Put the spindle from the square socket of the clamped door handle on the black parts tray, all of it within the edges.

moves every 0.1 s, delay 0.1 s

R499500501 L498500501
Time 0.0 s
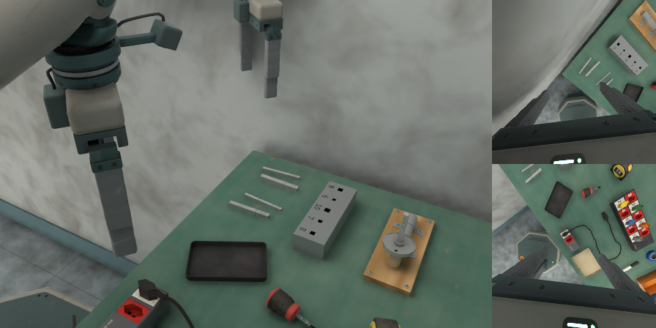C535 R459595355500600500534500406128e424538279 L504605470500600500534500406128e430552512

R506502504499502498500
R517504508498505495500
R533509515496509491500e527533527
R548513523494512488500e539534537
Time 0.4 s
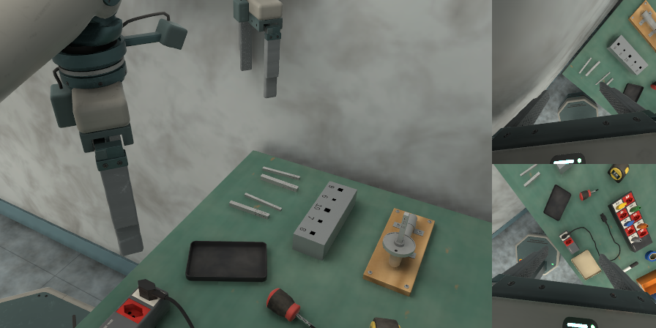C535 R463596357504600498529497404128e427543282 L503605470500600500534500406128e430552512

R559515529493514485500e546527543
R564515533493515483500e549515545
R565515534494515482500e545514546
R564516534495514482460e542511546
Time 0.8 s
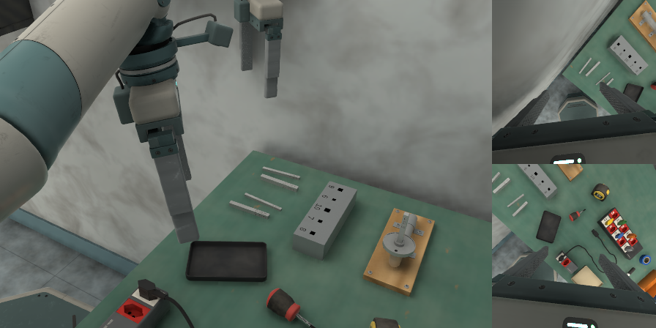C535 R483601367519598489512486402128e442550296 L504605470500600500534500406128e430552512

R563517534496513482460e537514547 L498500500
R563517534496513482460e534514548
R564518534497513482460e532510548
R564519533498513481460e529511549
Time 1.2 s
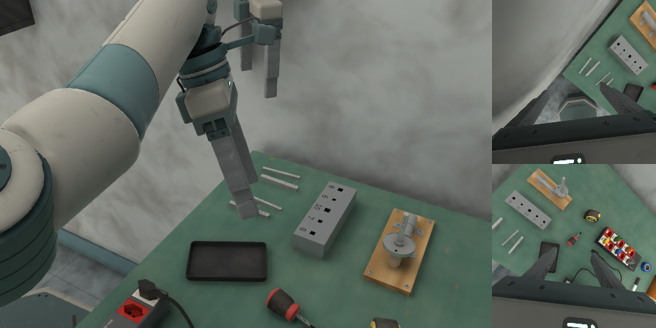C535 R504606377534592480494481402055e453555311 L504605470500600500534500406128e430552512

R564521532498513480481e527507548
R563522531499513479500e524508549
R563523528499513479500e523504549
R561525525500513478500e521503548
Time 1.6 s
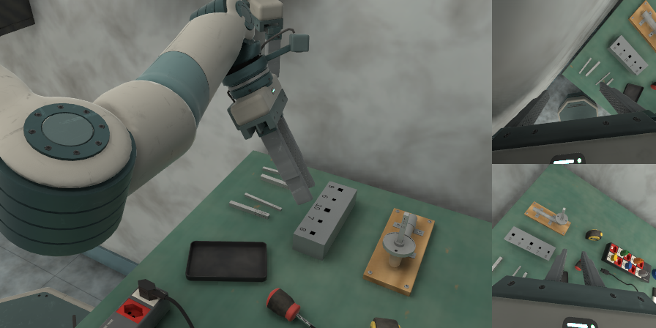C535 R525613387549583472475482405036e462557327 L504605470500600500534500406128e430552512

R559526520500513477500e518502546
R555528515501512476500e516500544
R548526509501510477500e513499539
R539524503502508480500e510499532
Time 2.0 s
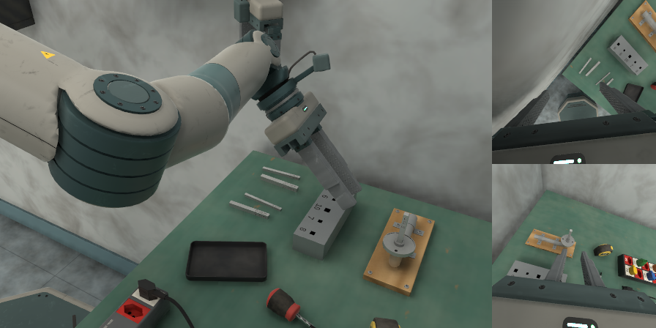C535 R546623393564567463457491410036e468558341 L504605470500600500534500406128e430552512

R529520498502506483500e506501524
R520516496502505487500e504502518
R512512496501503491500e502502512
hold
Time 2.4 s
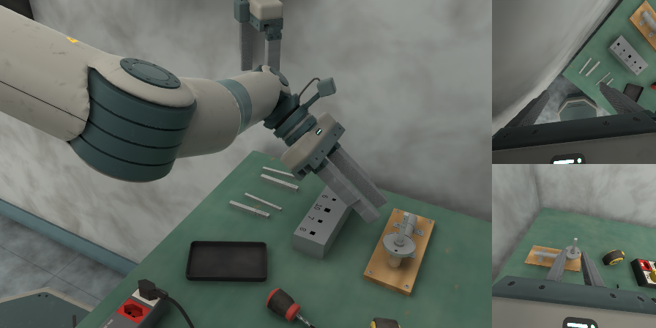C535 R553628392571558460451499413036e469558348 L504605470500600500534500406128e430552512

hold
hold
hold
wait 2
R498500500
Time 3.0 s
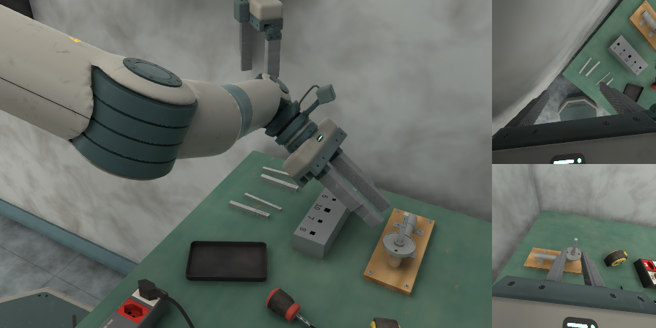C535 R553628392571557460451500413036e469558348 L504605470500600500534500406128e430552512

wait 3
R507507496e502497506
R514513492501501500500e504494509
R519516489e506491513
R517514491e507490513
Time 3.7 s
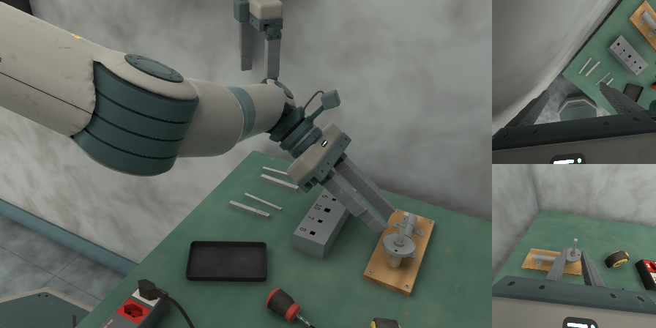C535 R558632389571557459450500413036e470557350 L504605470500600500534500406128e430552512

R512509494e506490511
Re505491508
hold
R499500500
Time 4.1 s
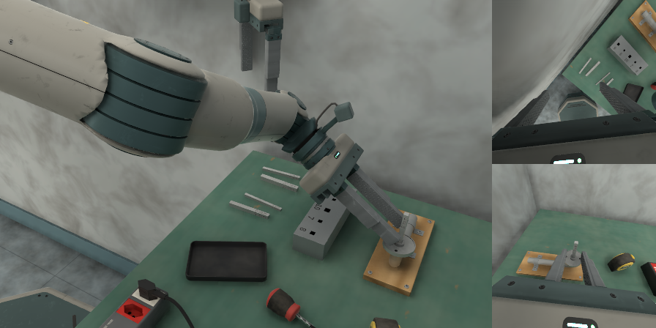C535 R560634388571557460450500413036e472554352 L504605470500600500534500406128e430552512

hold
R499500500500500499464
hold
hold
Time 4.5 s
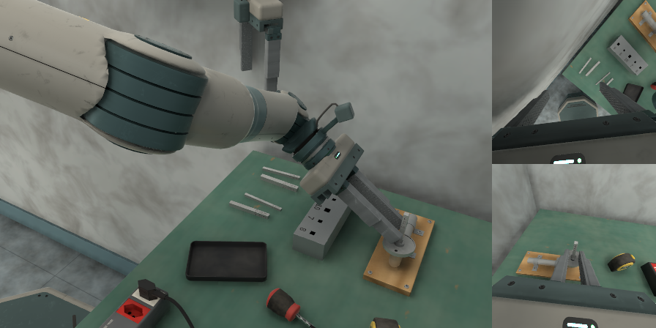C535 R560634388571557460450501413007e472554352 L504605470500600500534500406128e430552512

R498500500500500500500
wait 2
R498496500
R498490500e505487503
R498482500e507479502
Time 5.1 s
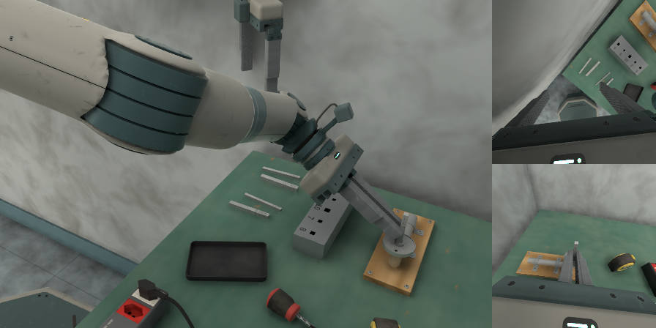C535 R560634388571557460451501413007e472553352 L504606470500600500534500406128e430552512

R498473500
R498470500
R498470500500500501500
R497476501500499504500
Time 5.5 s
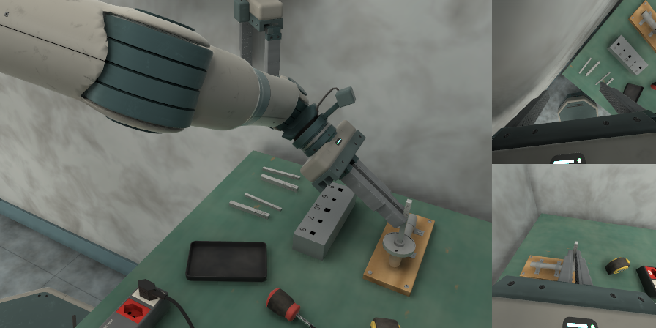C535 R560625388571557460451501413007e474546350 L503605470500600500534500406128e430552512

R494484502501498507500
R488490502503497513500
R479494503505496518500
R471496503506495522500
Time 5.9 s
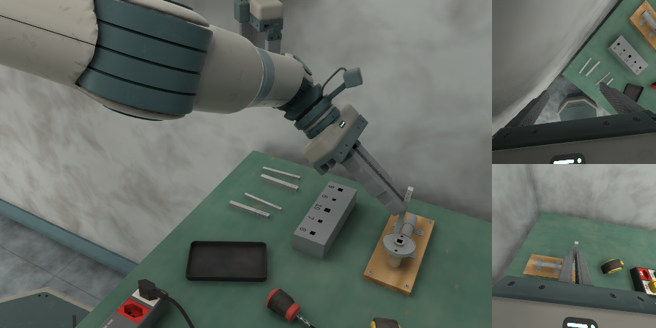C535 R557621388565566463453497412007e474540346 L504605470500600500534500406128e430552512

R463499503507494523500
R457503504507494524500
R453506504507494524500e494495478
R450509504506494524500
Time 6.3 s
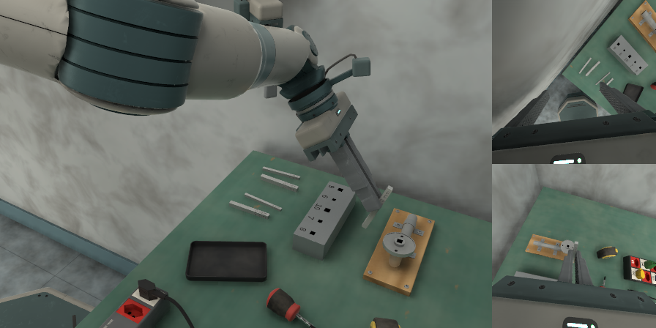C535 R545621389548584473460493408007e473535337 L504605470500600500534500406128e430552512

R447512504506494524500
R446514503506494524500
R444516504507494524500
R444518503507494524500
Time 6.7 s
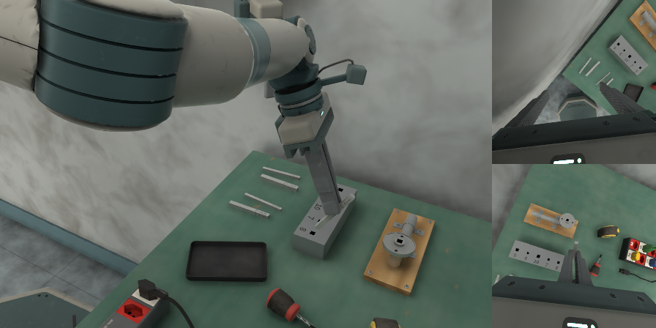C535 R528625390526595482469490405007e470536331 L504605470500600500534500406128e430552512

R445520504507494524500
R448521503506494525500
R450523503506494525500
R453523503506495524500
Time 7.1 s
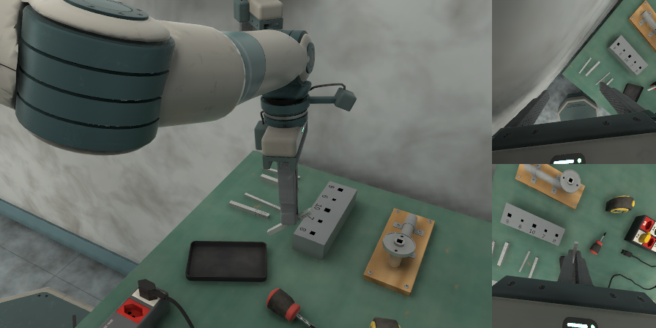C535 R512631391500600490478490403007e468539328 L504605470500600500534500406128e430552512

R455524503506495524500
R460524503506494524500
R464525503507494524500
R469526503507494523500
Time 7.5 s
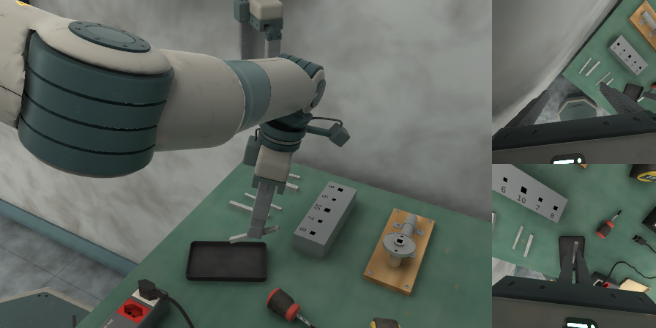C535 R497640392471596497488493401007e468545330 L504605470500600500534500406128e430552512

R474526501506495523500
R479524501506495521500
R485521501505495518500
R490517501504496514500
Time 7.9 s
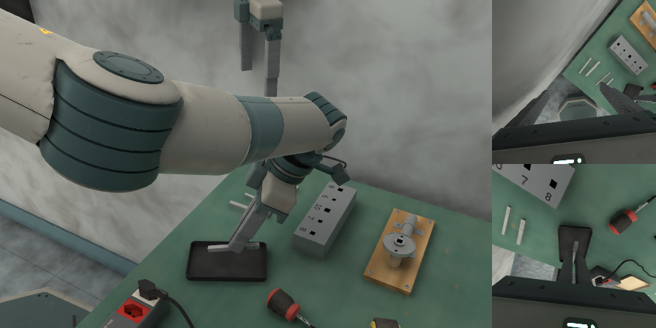C535 R491647392451587501494498400007e468553337 L504605470500600500534500406128e430552512

R493513501502497510500
R496508501501498506500
hold
hold
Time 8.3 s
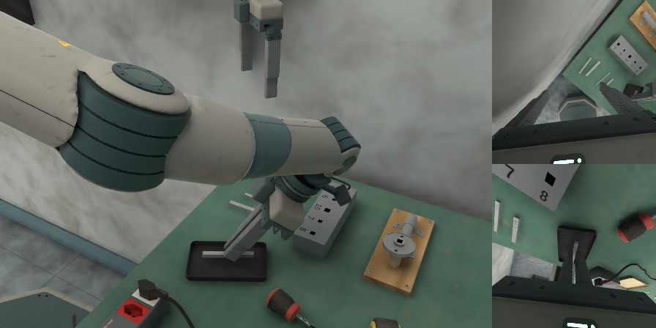C535 R490651393443582501497500400007e468558343 L504605470500600500534500406128e430552512

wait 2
R499501500
R499503500500500500500
R499505500
R499506500
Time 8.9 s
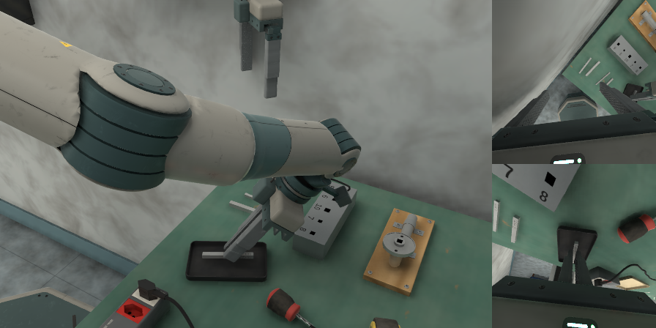C535 R490651392443582501497500400007e468558344 L504605470500600500534500406128e430552512

R499506501
R499506501
R498506501
R498505500
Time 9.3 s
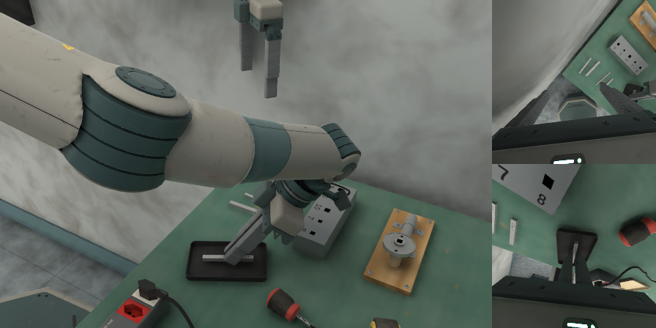C535 R490653393443582501497500400007e468559345 L504605470500600500534500406128e430552512

R498504500
R499503500
R499503501
R499503501
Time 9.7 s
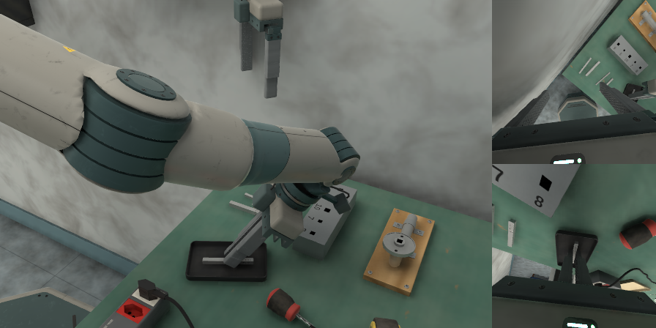C535 R490654392443582501497500400007e468560346 L504605470500600500534500406128e430552512

R499500500
hold
hold
hold
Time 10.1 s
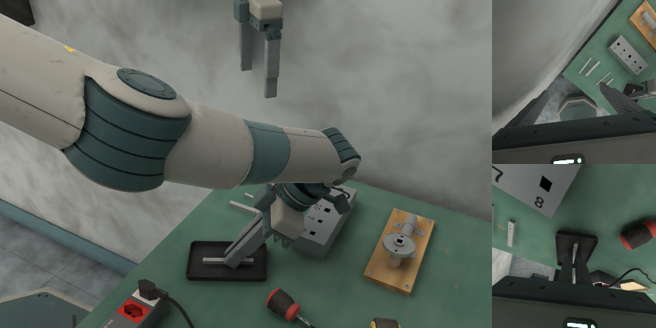C535 R490654392443582501497500400007e468560345 L504605470500600500534500406128e430552512

R498500501
hold
R498500501500500500517
hold
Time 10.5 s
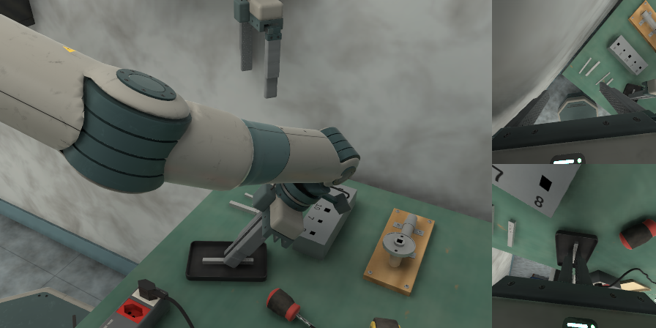C535 R490654392443582501497500400007e468560345 L504605470500600500534500406128e430552512

hold
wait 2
R501493500
R504483500
R510465500
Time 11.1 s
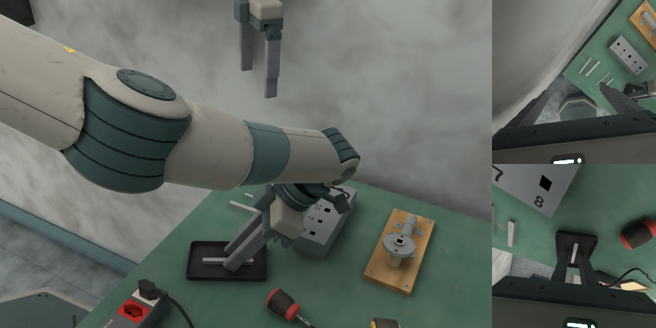C535 R490653392443582501497500400024e468559345 L504605470500600500534500406128e430552512

R514450500500500500514
R517443500
R516444500
R512458500
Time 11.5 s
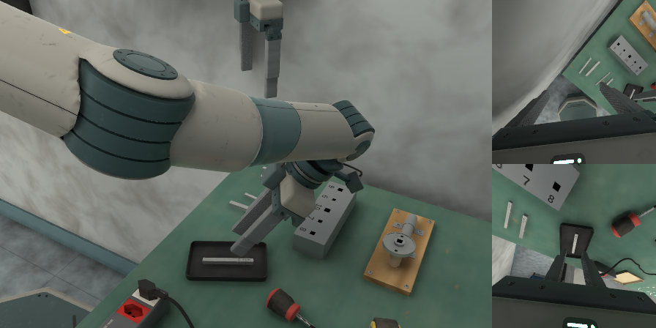C535 R496636392443582502497500400038e470551342 L504605470500600500534500406128e430552512

hold
hold
hold
R498499501
